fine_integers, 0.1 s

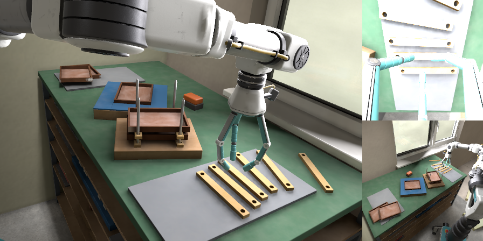R 285 -721 876, 0 0 -100, -91 -42 0, 40, tips 0 -27 200, 22 13 200, -23 13 199. Base. Camera -362 -807 1290, 84 31 -44, 38 -92 8
28526,-72072,87551,-26496,16867,-25,3953,0,-2676,19995,2219,1304,19960,-2257,1292,19936,0,0,0

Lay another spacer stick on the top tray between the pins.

27386,-71630,87393,-24589,19544,-6,3971,0,-2671,19998,2245,1327,19968,-2304,1272,19956,-11,-7,-1
